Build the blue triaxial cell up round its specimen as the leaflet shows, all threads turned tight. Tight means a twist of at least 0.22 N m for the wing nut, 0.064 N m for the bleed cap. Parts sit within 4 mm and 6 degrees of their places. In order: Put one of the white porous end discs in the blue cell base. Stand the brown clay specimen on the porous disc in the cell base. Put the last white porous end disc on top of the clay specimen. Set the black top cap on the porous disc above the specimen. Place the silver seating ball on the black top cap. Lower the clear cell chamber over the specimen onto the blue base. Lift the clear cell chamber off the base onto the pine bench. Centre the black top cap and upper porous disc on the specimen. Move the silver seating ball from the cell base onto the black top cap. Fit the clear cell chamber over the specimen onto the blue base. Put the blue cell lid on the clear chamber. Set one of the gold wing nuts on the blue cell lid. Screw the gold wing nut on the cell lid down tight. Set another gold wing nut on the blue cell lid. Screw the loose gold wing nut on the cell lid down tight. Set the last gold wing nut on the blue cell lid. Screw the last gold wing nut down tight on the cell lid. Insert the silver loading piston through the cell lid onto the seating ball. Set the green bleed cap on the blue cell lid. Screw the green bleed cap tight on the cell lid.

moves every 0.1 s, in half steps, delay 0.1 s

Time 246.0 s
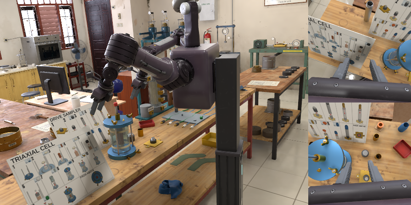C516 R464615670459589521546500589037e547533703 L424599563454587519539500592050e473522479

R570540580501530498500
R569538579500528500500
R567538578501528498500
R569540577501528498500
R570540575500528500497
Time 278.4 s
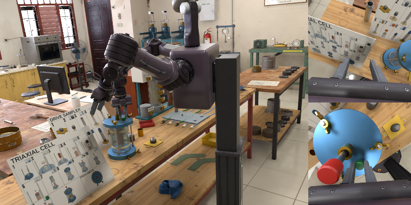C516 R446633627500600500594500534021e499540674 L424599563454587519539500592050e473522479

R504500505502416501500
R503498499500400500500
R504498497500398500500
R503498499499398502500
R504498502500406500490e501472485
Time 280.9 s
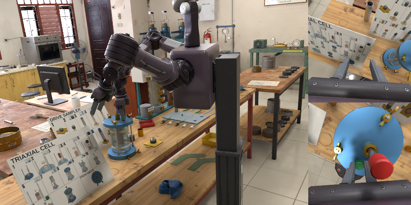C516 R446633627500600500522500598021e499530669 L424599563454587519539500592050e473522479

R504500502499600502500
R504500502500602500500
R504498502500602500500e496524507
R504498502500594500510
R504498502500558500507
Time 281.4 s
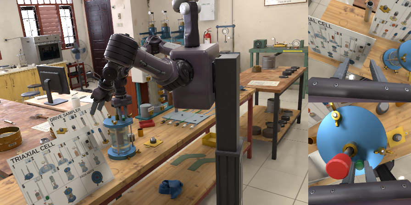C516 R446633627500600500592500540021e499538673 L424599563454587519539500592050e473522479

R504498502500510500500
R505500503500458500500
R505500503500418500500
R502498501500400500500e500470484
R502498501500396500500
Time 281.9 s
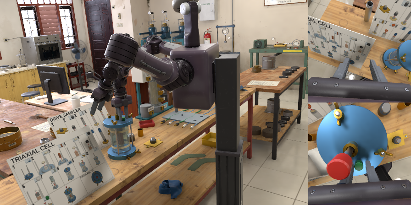C516 R446633627500600500566500575028e499534671 L424599563454587519539500592050e473522479

R503498499500396500500
R503498499499406502489
R502498501499444502500
R504498502500490500500
R504498502500542500500
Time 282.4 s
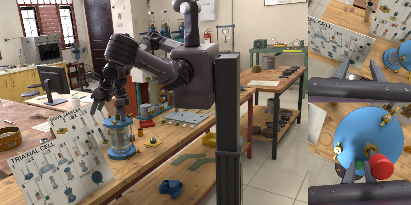C516 R446633627500600500510500600021e499530669 L424599563454587519539500592050e473522479

R504498502500584500500e497520510
R504498502500600500500
R504498502500602500500
R504498502500602500500
R504498502500594500510e498522508
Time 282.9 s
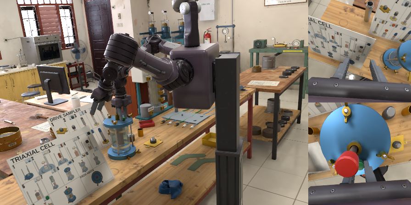C516 R446633627500600500584500555021e499537672 L424599563454587519539500592050e473522479

R504498502500558500508
R504498502500510500500
R505498503500456500500
R505498503500416500500
R503498499500400500500e500472484
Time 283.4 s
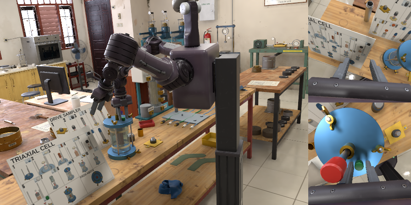C516 R446633627500600500579500561029e499536672 L424599563454587519539500592050e473522479

R502500501500398500500
R502500501500398500500
R503498499499406502489
R504498500499444502500
R504498502500490500500
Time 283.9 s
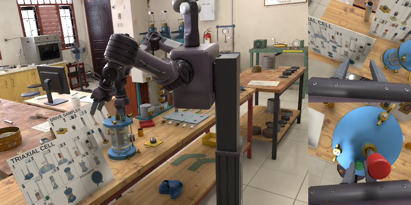C516 R446633627500600500509500600021e500530669 L424599563454587519539500592050e473522479

R504498502500542500500
R504498502500584500497e497520510
R504498502500600500497
R504498502500602500500
R504498502499602502500
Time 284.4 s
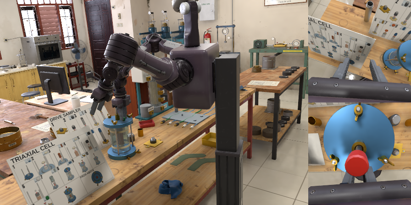C516 R446633627500600500571500570021e499535672 L424599563454587519539500592050e473522479

R504498502500596500500e498522508
R504498502500558500500
R504498502500520500500
hold
hold
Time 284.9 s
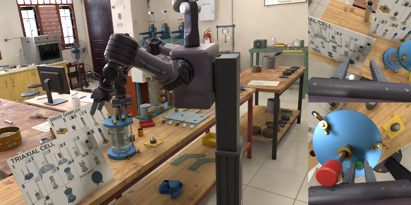C516 R446633627500600500595500531020e499538673 L424599563454587519539500592050e473522479

R505498503500498500508
R505498503500488500500
R505498503500454500500
R504498502500416500500
R504498502500400500500e498474483
R504498500500398500500
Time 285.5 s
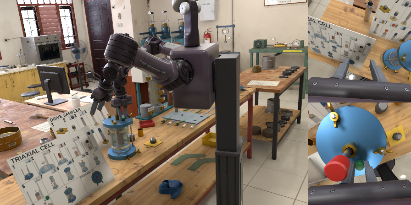C516 R446633627500600500573500568028e499535671 L424599563454587519539500592050e473522479

R504500500500398500500
R502500501500406500489
R502498501499442502500
R503498499499490502500
R504498502500544500500e497508501
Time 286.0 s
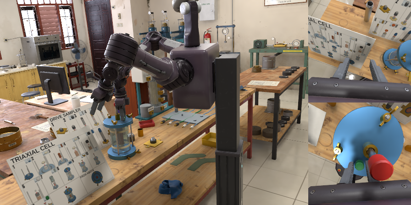C516 R446633627500600500508500600028e499530669 L424599563454587519539500592050e473522479

R504498502500582500500
R504498502500598500500
R504498502500602500500
R504498502500602500500
R504498502500596500510e497520505
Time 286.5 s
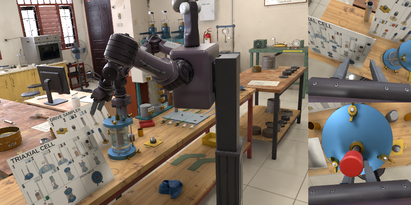C516 R446633627500600500578500563021e499537673 L424599563454587519539500592050e473522479

R504498502500558500507
R504498502500510500500
R504498502500456500500
R504500502500416500500
R504500500500400500500
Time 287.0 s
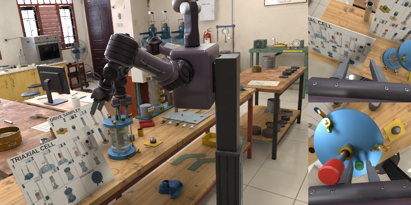C516 R446633627500600500585500553028e499536672 L424599563454587519539500592050e473522479

R503498499500398500500e499472481
R503498499500398500500
R504498502500406500490
R504498502500444500500
R504498502499490502500
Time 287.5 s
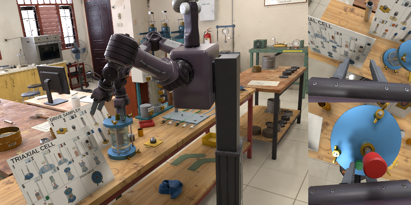C516 R446633627501600500511500599022e499530669 L424599563454587519539500592050e473522479

R504498502499542502500
R504498502500584500495
R504498502500600500500e495524509
R504498502500602500500
R504498502500602500500
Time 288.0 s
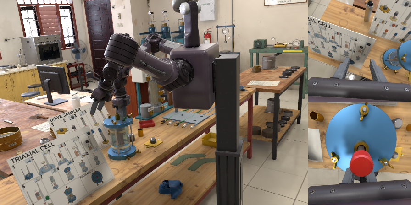C516 R446633627500600500564500577021e499535672 L424599563454587519539500592050e473522479

R504498502500594500510
R504498502500556500507
R504498502500510500500
R505500503500458500500
R504500502500416500500e499476486
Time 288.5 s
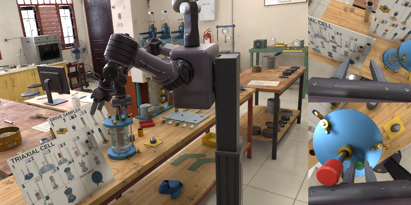C516 R446633627500600500592500539028e499538673 L424599563454587519539500592050e473522479

R502498501500400500500
R503498499500398500500
R504498500500398500500
R504498502500406500489e500474484
R502498501499442502500
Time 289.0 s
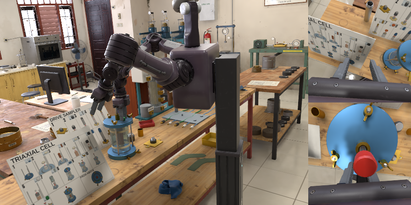C516 R446633627500600500524500597028e499531669 L424599563454587519539500592050e473522479

R503500499499490502500
R504500502500544500500
R504498502500584500500
R504498502500600500500
R504498502500602500500e496524507
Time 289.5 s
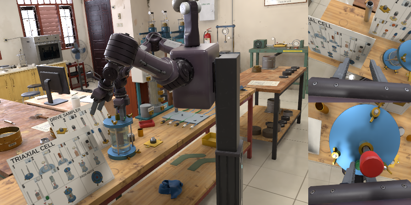C516 R446633627500600500548500588021e499535671 L424599563454587519539500592050e473522479

R504498502500602500500
R504498502500594500510
R504498502500556500508
R504498502500510500500
R505498503500458500500
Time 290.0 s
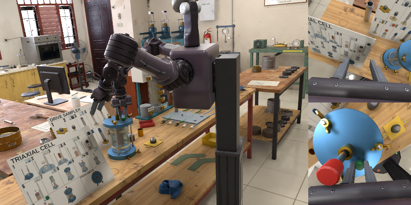C516 R446633627500600500594500533028e499539673 L424599563454587519539500592050e473522479

R504498502500416500500e499476486
R503498499500400500500
R503498499500398500500
R503500499500398500500
R504500502499406502489
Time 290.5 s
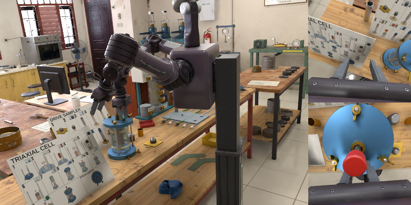C516 R446633627500600500542499591029e499532670 L424599563454587519539500592050e473522479

R504498502499442502500
R504498502500490500500e498494492
R504498502500544500500e496508500
R502498501500584500500
R502498501500600500500
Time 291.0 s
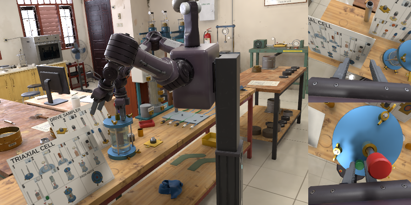C516 R446633627500600500531500595021e499533670 L424599563454587519539500592050e473522479

R503498504500602500496
R503498504499602502500e498524508
R503498504500594500510
R504498502500558500507
R504500502500510500500
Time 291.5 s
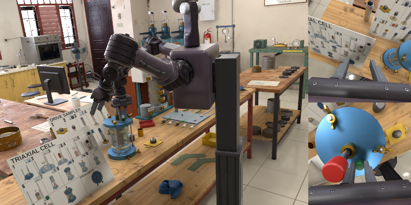C516 R446633627500600500594500533023e499539673 L424599563454587519539500592050e473522479

R504500502500458500500
R504498500500418500500
R503498499500400500500
R504500500500396500500e500472484
R504498500499398502500
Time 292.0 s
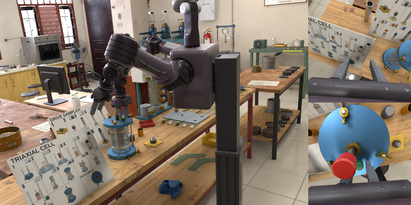C516 R446633627501600500558500581028e499534671 L424599563454587519539500592050e473522479

R502498501499406502500
R504498502500442500500
R504498502500480500500
hold
R502500501500500500472
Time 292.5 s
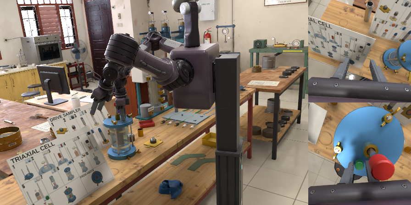C516 R446633627500600500506500600028e499530669 L424599563454587519539500592050e473522479

hold
hold
hold
hold
R504498502
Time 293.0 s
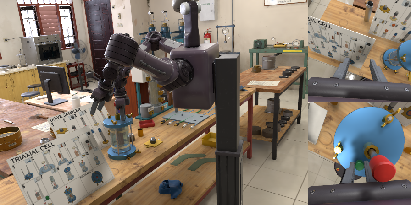C516 R446633627500600500506500600021e499531669 L424599563454587519539500592050e473522479

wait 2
R504498502500520500500
R504498502500542500500
R504498502499550502500
R504498502500492500500
hold
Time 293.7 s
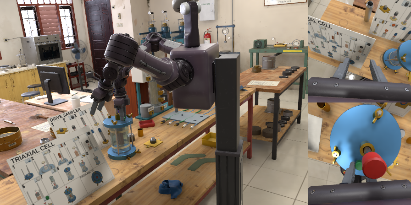C516 R446633627500600500529500596021e499532670 L424599563454587519539500592050e473522479

hold
hold
hold
R504498502500508500500
R504498502502520501500
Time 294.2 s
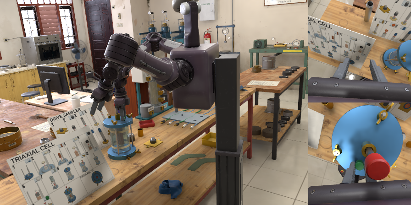C516 R446633627500600499520501598021e499532670 L424599563454587519539500592050e473522479

R504498502503526499500
R504498502501524498500
R504498502500514500500
hold
hold
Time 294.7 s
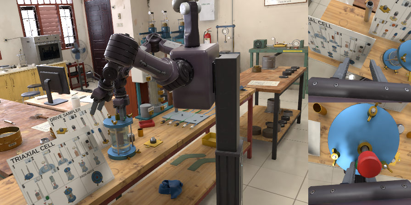C516 R446633627501600500535500594020e499533671 L424599563454587519539500592050e473522479

R504500502500500500510
R504500502500500500508
hold
hold
R502498501500494500500
R503498499500466500500
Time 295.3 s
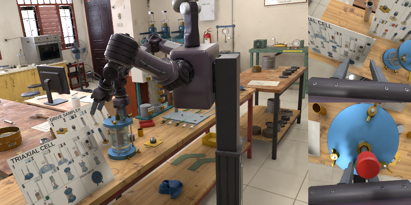C516 R446633627501600500534500594028e499533670 L424599563454587519539500592050e473522479

R503498499499442502500
R504498500499456502500e500484488
R504498502
hold
R502498501500500500472
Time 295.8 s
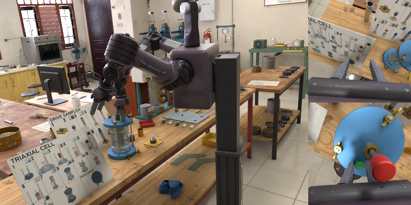C516 R446633627500600500506500600028e499530669 L424599563454587519539500592050e473522479

hold
hold
hold
hold
hold
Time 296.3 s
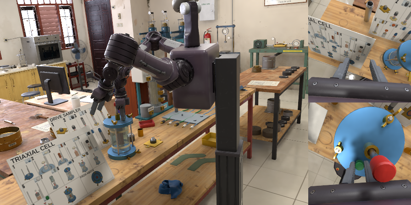C516 R446633627501600500505500600021e499530669 L424599563454587519539500592050e473522479

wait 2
R504498502500522500500
R504498502500542500500
R504498502500548500500
R504498502502548501500
R504498502502536501500
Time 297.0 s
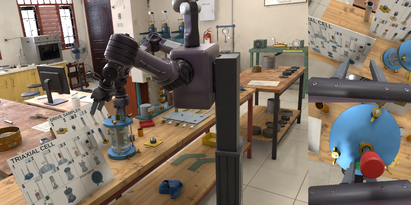C516 R446633627501600500538499593021e499533670 L424599563454587519539500592050e473522479

R504498502500522500500
R504500502500516500500
R504500502500518500500
R504498502500496500500
hold
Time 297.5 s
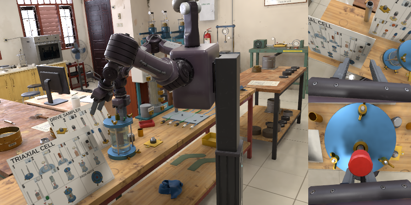C516 R446633627501600500547500588020e499534671 L424599563454587519539500592050e473522479

hold
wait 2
R504498502500510500500
R504498502500522500500
R504498502500526500500
R504498502500500500500
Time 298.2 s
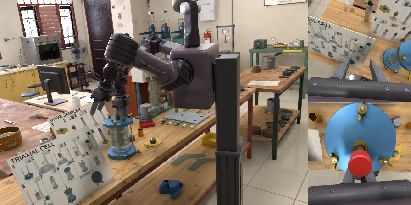C516 R446633627501600500556500583020e499535671 L424599563454587519539500592050e473522479

hold
hold
hold
hold
R504498502500506500500
R504498502500514500510
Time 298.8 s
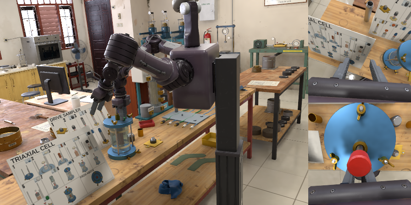C516 R446633627501600500553500585020e499535671 L424599563454587519539500592050e473522479

R504498502500512500508
hold
hold
hold
hold
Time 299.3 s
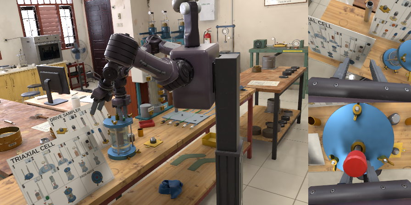C516 R446633627501600500558500582028e499536672 L424599563454587519539500592050e473522479

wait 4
R503500499
hold
hold
hold
R504468500
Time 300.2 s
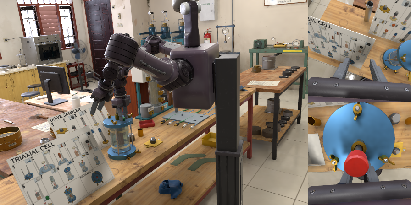C516 R446633627501600500558500582028e499536671 L424599563454587519539500592050e473522479

R507436499501498503500
R517414489502494505500e522448498
R533410477505488507509e529428489
R552420463509482512500e532430488
R566436450511476517520e530446491
